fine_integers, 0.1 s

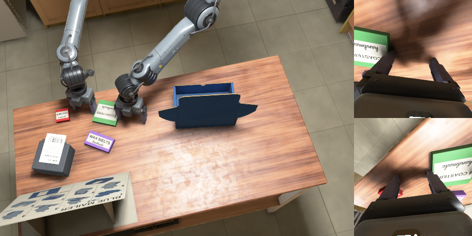R 497 -266 17, 17 -1 -98, 1 100 -1, 71. L 499 -64 16, 18 0 -98, 1 100 0, 93. Base. Camera 999 264 1343, -37 -10 -92, -22 98 -2
49744,-26574,1711,195,29662,-112,7148,49850,-6432,1633,114,29651,1,9324,0,0,0

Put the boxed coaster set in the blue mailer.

49729,-26369,1756,146,29669,-3,7200,49775,-6701,1687,137,29644,-41,9374,-7,0,-2
